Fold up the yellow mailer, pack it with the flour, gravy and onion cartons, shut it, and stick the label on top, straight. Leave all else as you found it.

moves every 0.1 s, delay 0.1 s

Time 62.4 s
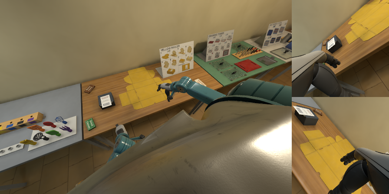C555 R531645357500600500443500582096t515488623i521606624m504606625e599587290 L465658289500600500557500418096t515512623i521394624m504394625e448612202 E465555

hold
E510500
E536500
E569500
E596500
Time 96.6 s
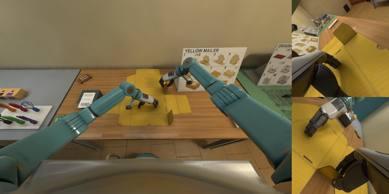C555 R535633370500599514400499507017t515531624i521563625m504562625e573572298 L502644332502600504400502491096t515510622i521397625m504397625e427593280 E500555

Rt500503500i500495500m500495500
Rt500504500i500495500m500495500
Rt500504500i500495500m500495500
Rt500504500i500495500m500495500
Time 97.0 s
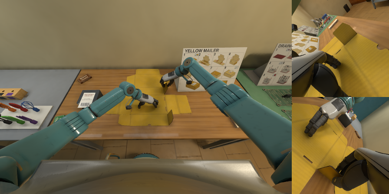C555 R535633370500599514400499507007t515534624i521557625m504556625e573572298 L502644332502600504400502491096t515510622i521397625m504397625e427593280 E500555

Rt500504500i500495500m500495500
Rt500504500i500495500m500496500
Rt500504499i500498499m500498499
Rt501511496i500494497m500496497
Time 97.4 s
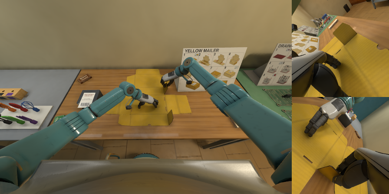C555 R535633370500599514400499507002t515536625i521553626m504553626e573572298 L502644332502600504400502491096t515510622i521397625m504397625e427593280 E500555

Rt502519492i499490495m501494496
Rt502519492i499490495m501493496
Rt502519492i499489495m501491496
Rt502518493
hold
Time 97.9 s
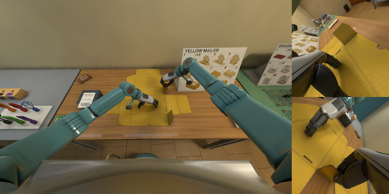C555 R535633370500599514400499507000t516539624i521551624m505553625e573572298 L502644332502600504400502491096t515510622i521397625m504397625e427593280 E500555

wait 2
R501499499502500500500
R501497494505500500500 Lm500504502
R502494489509500500500
R501493484513500500500e540517473
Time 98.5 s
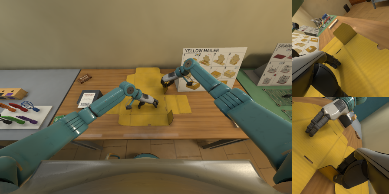C555 R535632369500598520400499507000t515539624i521551624m505553625e577575295 L502644332502600504400503491096t515510622i521397625m504397625e427593280 E500555

R501494479515500500500
R500495476516500501500
R500498474516500501500 Lm497505501
R500502473516500501500
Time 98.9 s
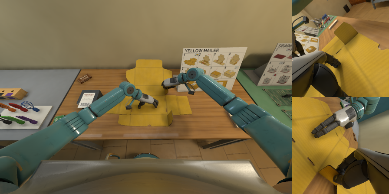C555 R535630360500589545400497506000t515538624i521551624m505552625e596583279 L502644331502600504400503491096t515509622i521397625m506396625e427593280 E500555

R500506473516500501500 Lm496505501
R500509475516500500500t504520492i499491496 Lm495505501
R500512477515500500500 Lm495505502
R500515479515500500500
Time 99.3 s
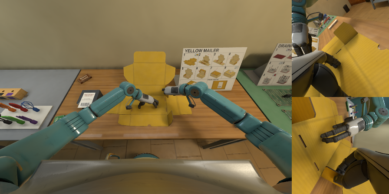C555 R535631352500577563400495505000t514538624i520551624m505552625e603587269 L502644331502600504400502491096t515509622i521397625m505396625e427593280 E500555

R501517481513500500500
R501517484511500500500 Lm496506502
R501515489508500500500
R501513493506500500500t507520492
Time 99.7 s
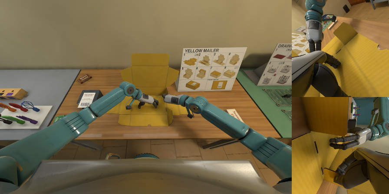C555 R535635346499563577400493504000t513538624i520551624m505552625e605592257 L502644331502600504400503492096t515509622i521397625m505396625e427593281 E500555

R501510497
R501508499500500500500
L496514501m496506501
hold
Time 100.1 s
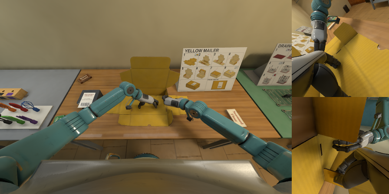C555 R535636344498559581400493503000t513538624i520551624m505552625e605593253 L502644331502600504400503492096t515509622i521397625m504396625e427593281 E500555

hold
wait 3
Lt502496501
R501504502497501499500t508520492i501492497m500491496
R501498508491501499500 Lm499505502
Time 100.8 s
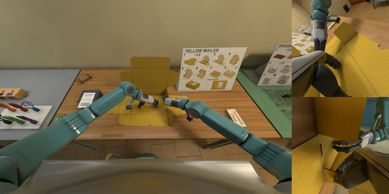C555 R535636344498559580400493503000t513538624i520551624m505552625e605593253 L502644332502600504400502491096t515509622i521397625m503397625e427593281 E500555

R501492515485500500500
R502489521482500500500
R502490523481501499500 Lm499505502
R501492523481501499500
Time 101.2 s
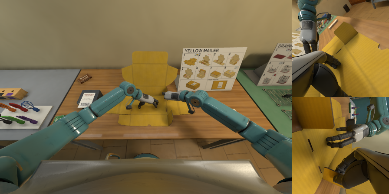C555 R535632350499574567400494505000t515538624i522550624m505552626e605589262 L502644332502600504400502491096t516509623i521397625m503397625e427593281 E500555

R500494522484500500500 Lm499505502
R500498515490500500500t507520492i499493497m499490494 Lt501496501
hold
R501501502
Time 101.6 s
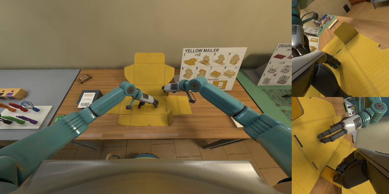C555 R535630355500585552400496506000t515538624i522550624m503552625e601584274 L502644332502600504400503491096t516509623i521397625m504397625e427593280 E500555

Rm502492495 Lt500495501
hold
Rt505516494i499495498m501494497 Lm499504501
Rt501505498i499498499m499498499
R500500502t500499500i500501500m499500500
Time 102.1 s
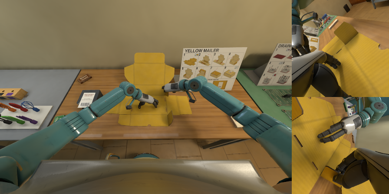C555 R535630355500585552400496506000t516538624i522551624m504552625e601583275 L502644332502600504400503491096t516509623i521397625m504397625e427593280 E500555

Rt500499500m499501500 Lt500495501m500504502
R500498500t500499500i501502500m499502500
R500490490t500498500i500502500m499502500 Lt499495501
R500483479499500501500t501495500i500507500m500507500
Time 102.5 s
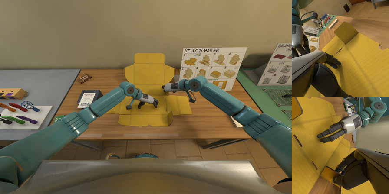C555 R535629355500585552400496506003t515536624i522552624m502554626e601583274 L502644332502600504400502491096t516509623i521397625m504397625e427593280 E500555

R500484466497500500500t500489500i500513501m501513500
R501491456495500500500t500487500i500516501m501513499
R501497450493500500500t500491500i499512501m502511500
R501501447493500500500t500496500 Lt498495501m499503501
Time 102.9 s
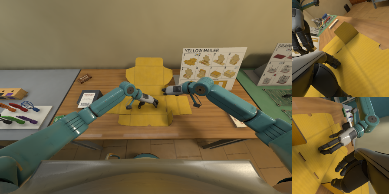C555 R535623341500587549400496506024t515526624i522565625m502566625e609581268 L502644332502600504401503490096t516509623i521397625m504397626e427593280 E500555

R500503447493500500500
R500506449493500500500i500501500
R500512459494499500500
R501518470496499500500
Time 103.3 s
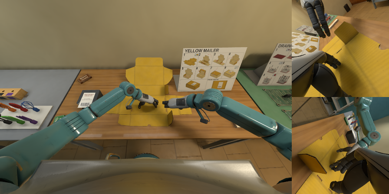C555 R536624316500592540400497507034t515522624i521571626m504572625e618579255 L502644332502600504401502490096t516509623i521397625m504397625e427593280 E500555

R501523480
R500524487
R500515494499500500500
R500506498
